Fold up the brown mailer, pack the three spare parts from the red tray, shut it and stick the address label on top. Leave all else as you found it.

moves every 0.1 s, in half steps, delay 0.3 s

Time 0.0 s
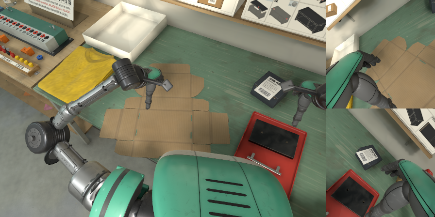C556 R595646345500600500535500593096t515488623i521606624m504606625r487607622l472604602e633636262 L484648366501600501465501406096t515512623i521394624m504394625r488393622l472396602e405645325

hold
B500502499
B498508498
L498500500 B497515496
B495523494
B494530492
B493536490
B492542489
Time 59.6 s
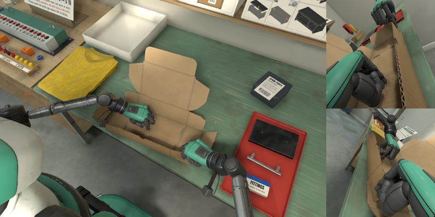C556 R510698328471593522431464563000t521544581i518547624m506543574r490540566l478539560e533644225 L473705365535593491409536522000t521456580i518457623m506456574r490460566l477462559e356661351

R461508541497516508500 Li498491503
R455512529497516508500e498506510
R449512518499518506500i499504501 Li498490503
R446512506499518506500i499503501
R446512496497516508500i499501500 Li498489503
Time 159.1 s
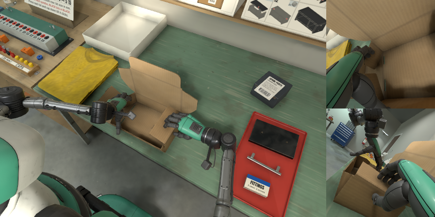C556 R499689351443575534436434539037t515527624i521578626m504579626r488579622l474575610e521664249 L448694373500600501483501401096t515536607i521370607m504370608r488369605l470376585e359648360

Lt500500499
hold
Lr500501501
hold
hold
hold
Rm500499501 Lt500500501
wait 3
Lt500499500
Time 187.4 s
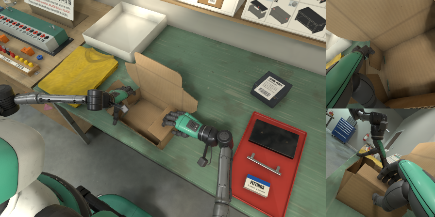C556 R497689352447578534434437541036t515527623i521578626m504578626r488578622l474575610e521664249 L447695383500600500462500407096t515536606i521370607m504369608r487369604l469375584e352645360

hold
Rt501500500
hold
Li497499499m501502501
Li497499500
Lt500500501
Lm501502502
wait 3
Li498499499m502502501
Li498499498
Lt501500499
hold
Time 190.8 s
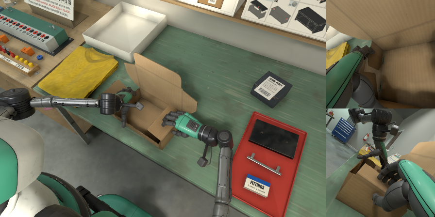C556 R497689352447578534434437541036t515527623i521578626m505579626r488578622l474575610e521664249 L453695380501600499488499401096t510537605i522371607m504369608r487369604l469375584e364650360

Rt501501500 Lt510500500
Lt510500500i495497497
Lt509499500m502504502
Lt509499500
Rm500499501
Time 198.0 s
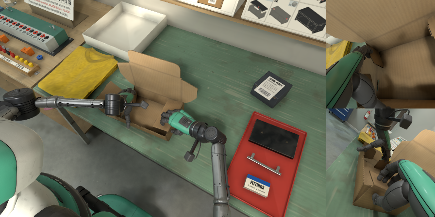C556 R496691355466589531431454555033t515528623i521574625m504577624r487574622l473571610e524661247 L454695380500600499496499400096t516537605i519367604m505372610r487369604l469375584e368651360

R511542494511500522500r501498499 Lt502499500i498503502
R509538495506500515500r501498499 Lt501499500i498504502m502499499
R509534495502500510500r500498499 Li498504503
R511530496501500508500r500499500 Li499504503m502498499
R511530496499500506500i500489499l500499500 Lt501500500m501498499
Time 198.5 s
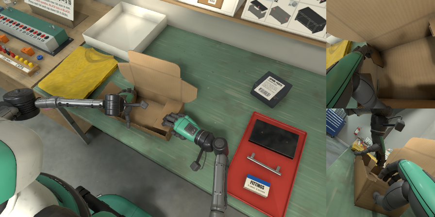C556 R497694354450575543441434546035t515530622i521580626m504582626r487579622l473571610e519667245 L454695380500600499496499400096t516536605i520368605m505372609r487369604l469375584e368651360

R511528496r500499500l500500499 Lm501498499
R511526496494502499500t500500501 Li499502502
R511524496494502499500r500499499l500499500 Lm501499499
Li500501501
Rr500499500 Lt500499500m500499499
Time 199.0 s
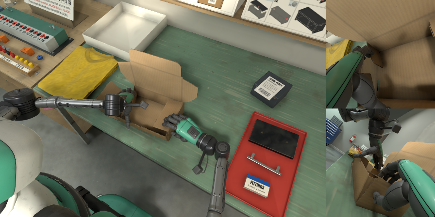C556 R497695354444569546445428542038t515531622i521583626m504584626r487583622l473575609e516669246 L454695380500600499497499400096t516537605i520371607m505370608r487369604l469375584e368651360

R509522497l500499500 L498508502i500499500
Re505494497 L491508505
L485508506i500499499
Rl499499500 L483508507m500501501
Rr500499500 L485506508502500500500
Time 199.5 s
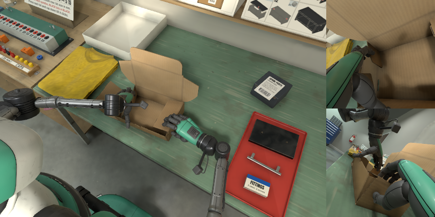C556 R497695354444569546445428542038t515531623i521583626m504584627r487584622l473576609e516669246 L454695380500600499497499400096t516537605i520371608m505369607r487369604l469375584e367651360

L486506510t499499500
R506512501494494497500l500499500 Lm500501501
R503500505492486497500 Lt499499500
R499490506494482497500l500499500 Li499499499m500502501
R497482506497482495500t500503499i500490499m500492499 Lt499499500m500502501
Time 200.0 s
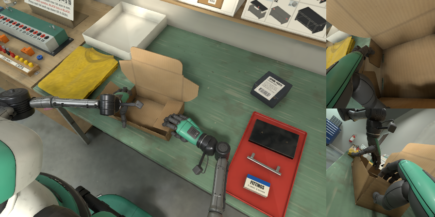C556 R497695354444569545445428542038t515530623i521583626m504584627r487584622l473576609e516669246 L450695381501600500497500400096t516537605i521371607m504368607r487369604l469375584e364650360

R495478505496482497500r500499500 L498502502m500502502
R497474504498486500500 Lm501502502
R504478501501492504500 Lt501499500
R511484496503496507500i500501500m500496499r500499500 Lt502500500m501503501
R509496497502500502500i500498500m500497500
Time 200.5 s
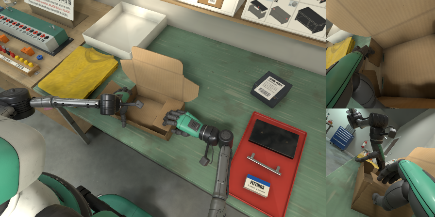C556 R497690355439572534437431535030t515528623i521573625m504575625r487583622l473575609e518665254 L450696382500600500497500400096t513537605i521370607m503369608r487369604l469375584e363650360

R502506500499500496500m500498500 Lt502500500
R500508500i500497500r500499500 Lt502500500
Ri500498500m500498499 Li498499500
R500504500
Rr500499500
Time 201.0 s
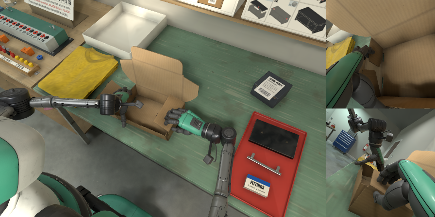C556 R498688354438571533437430533024t515532623i521570625m504573625r487582622l473575609e519664256 L450696382500600500496500400096t514537605i522370607m504370608r487369604l469375584e363650360

Rt500501500 Li498499499
Lt501500500
Rr500499500 L502502500500496500500m502502500
R498504500 L508502499500486500500t501501499
R498508500 L518500501500476500500i497499499
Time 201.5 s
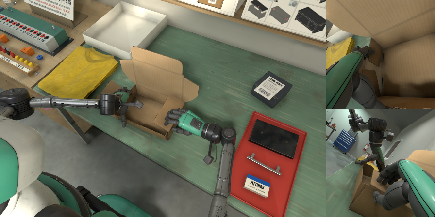C556 R498689354438571533437430533023t515532623i521570625m504571624r487580622l473575609e519664256 L450696382500600500496500400096t515537605i522370607m503370608r487369604l469375584e363650360

Rm500499500r500499499 L522500501500470502500
L520500503500470502500
Rr500499500 L512500502500482500500
Li496498498
Li495498498m503503502
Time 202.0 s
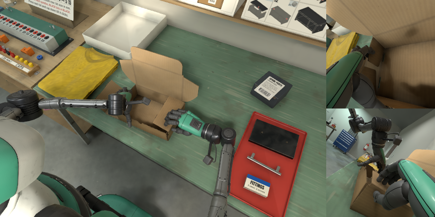C556 R498689354438571533437430533023t515533623i521570625m504572625r487579621l473575609e519665256 L454696382500600500516500401096t515537605i522371608m503369607r487369604l469375584e373653359

Rr500499500
hold
Rr500499500
R495502503498500498500i500499500m500499500 Lt502500500i494497497
R489500506495502493500i500499500m500499500r500501500
R485500508496502489500t500499500i500501500m500501500r500502500l500501500 Lm504504502
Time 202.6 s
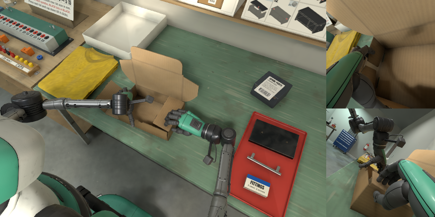C556 R498689354438571533437430533023t515533623i521570625m504571625r487578622l473575609e519665256 L454696382500600500518500402096t515537605i522371608m503369608r487369604l469375584e373653359

R483500507496502489500t500498500i500502500m500502500r500503500l500502500 Lt501500500
R485504506492502485500t500499500i500501500m500501500r500501500l500501500
R489510504489500480500t500499500i500501500m500501500r500501500l500501500
R491516505488500476500t500496500i500504500m500504500r500503500l500503500
R493520503486500474500t500495500i500505500m500505500r500502500l500502500e517480507
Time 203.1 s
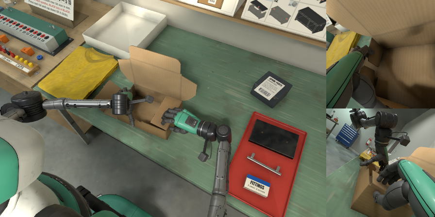C556 R495690356444577531432436537026t515532623i521571625m504573625r487580622l473576609e519664255 L454696382500600500518500402096t515537605i521371607m504370608r487369604l469375584e373653359

R498522502487500478500t501502500i500496499m500498500r500494500l500493500 Li495497498m504503502
R502524498492500487500r500487500
R507522497500500500500r500487500l500493500 L502500500500498500500t500500499i495496497
R511516496510500516500i500496500 Lt500500499
R511510496514500528500t500502500i500496500r500498499 Lt500500499
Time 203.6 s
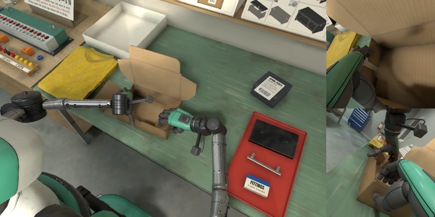C556 R494695356461590521421456543030t515529623i521574625m504575625r487578622l473574609e523660257 L454696382500600500518500402096t515537605i521371607m504370608r487369604l469375584e373653359

R511508496515502531500t500503500i500496500r501497499 Lt501500500
R511508496514502526500t500504499i500495499m500498500
R510508498509500520500t500505499i500494499r500497499l500499500 Lt501501499
R510506500506500513500t501506499i500493499m501497500r500497499
R510506500506502511500t501506499i500492499 Li494496496
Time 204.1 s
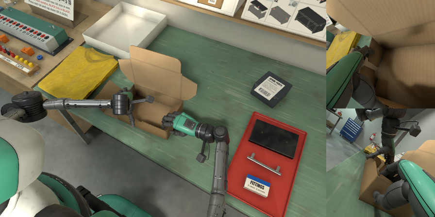C556 R496697355445578530432437537024t515533623i521571625m504573625r488572622l472573609e518665256 L454696382500600500519500402096t515537605i521371607m504369608r487369604l469375584e374653359

R509504497505502509500t501506498m500497499 Lt500500501
R506504499503502507500t501507498i500491498m500496499r500496499 Lm505504501
Rt501508498 Lt500499501
Rt501509498i499490498l501496500
Rt501510497i499490497m500496498 L500502502m505505502
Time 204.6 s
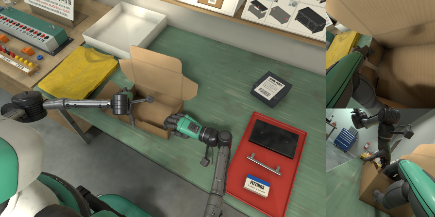C556 R497698355438572533437430533021t516535622i521570626m504572625r487572622l473575609e516666258 L454696382500600500519500402096t515537605i522371607m504369608r487369604l469375584e374653359

Rt501511497i499489497m500495498
Rt501512496i500488497l500496500
R504506501500502500500t501513496 Lm505505503
R502510500497502495500 Li493496497m505506503
R502516502495502493500t501510497i499489497
R500522502495500491500t501507498i499490497m500496499 Lt499499501i493496496
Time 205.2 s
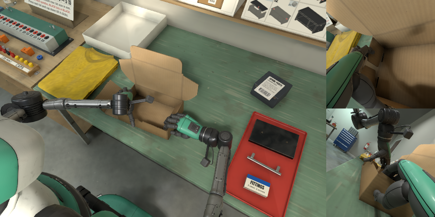C556 R497698355439572533436430533020t516535622i521570625m504571625r487572622l473576609e516666258 L454696382500600500519500402096t515537606i522370607m504369607r487369604l469375584e374653359

R500528502493500491500t500505499 Lt500500501
R498532502491502491500t500506498i500491498m500497499r501497499l500499500 Lm505506503
R498536502492502489500t500504499 Li492496496
R495538503490502488500i500491499r500498500l500499500
R496534501491502493500t500501500r500498500l500499500 Li492495496
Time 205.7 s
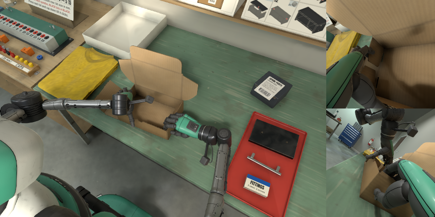C556 R497699355445578530430437535017t516539621i521570625m504572625r487573622l473576609e518665258 L454696382500600500519500402096t515536607i522371607m504369608r487369604l469375584e374653359

Ri500491498
hold
hold
R498526500t500501501l499497501
Ri499492499 Li492495495m506506502
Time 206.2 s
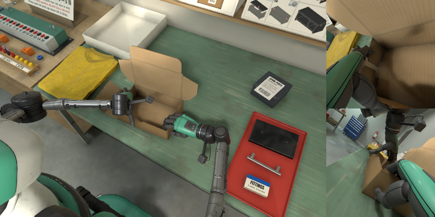C556 R497701355451583528426444537017t516540620i521571625m504572625r488574622l473580609e518664258 L454696382500600500519500402096t515537607i522371608m504369608r487369604l469375584e374653359

R498528502494502497500
R496534501491502491500l500497500
R496536501489500490500e504494503
Li491495495
R498530500494502499500
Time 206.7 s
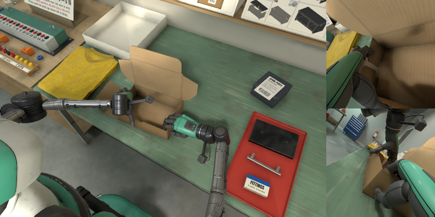C556 R497701355452583527426445538018t516539621i521571625m504572625r488574622l473582609e518664258 L454696382500600500519500402096t515537607i522371607m504369608r487369604l469375584e374653359

Rm500497500l500497501 Lm506506503
hold
Li491494494
R500522498t500501500i500496500m500498500r500499500l500498500
R498514498497500504500t500501500i500501500m500500499r500501500l500499500
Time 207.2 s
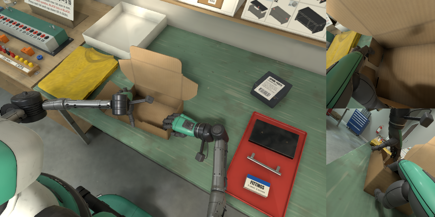C556 R497702356457587525423450540019t516538621i521571625m504572625r488573622l473581609e520662258 L454696382500600500519500402096t515537607i522371607m504369608r487369604l469375584e374653359

R498506500499500506500t500499500m500501500l500501500
R500496500499500508500 Lm506507503
R500488498502500510500m500499500 Lt499500500
R502484498506502513500
R502484498504502511500m500498499 Li491493494
Rt501503499i500498500
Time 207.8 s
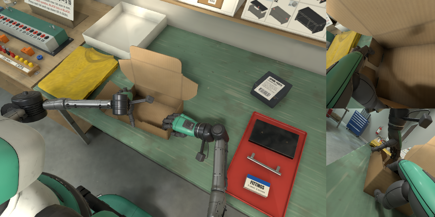C556 R497702355454586524424448539024t515536622i521574626m504574625r487575622l473583609e520663258 L454696382500600500519500402096t515537607i521371607m504370608r487369604l469375584e374653359

Rr500498500l500499500 Lt500500499
Rt501504499i500498500l500498500 Lt501500499
Rt501502500i500493498m500497499r500497499l500493500 Li491493493
Rt502514496i500487497m500494499r500496499l500488501
Rt503523490i500482495m500491498r500494499
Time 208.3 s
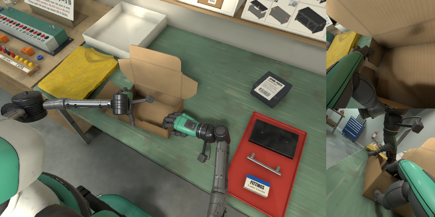C556 R497699355450582526427443539023t515535622i521573626m504574625r487575622l473582609e519663257 L454696382500600500519500402096t514537606i521371607m504370608r487369604l469375584e374653359

Rt503524489i499485496l500499500
Rt503525489i499485496m501493498 Li490493493
Rr500496499l500499500
R500504500i500485496
R500514500t503524489m500493498
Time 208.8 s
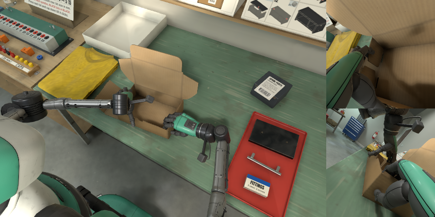C556 R497699355450583526427443538016t515538621i521568625m504569624r487571622l473576609e519663257 L454696382500600500519500402096t515537606i521370607m504369608r487369604l469375584e374653359

R500518500i500484495r501496499
R500522500498500500500
R498526500496500497500
R498530500496502497500
R496530499496502497500t503521490m500493498l500497500
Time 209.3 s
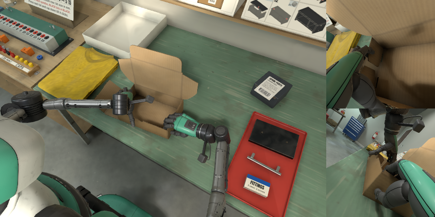C556 R497700355450582527427443538014t515539621i521567625m504569624r488571621l473579609e519663258 L454696382500600500518500402096t515537606i521370607m504369608r487369604l469375584e374653359

R496530499 L500502502
R496528501496502501500 Lm507508503
Li490494494
hold
hold
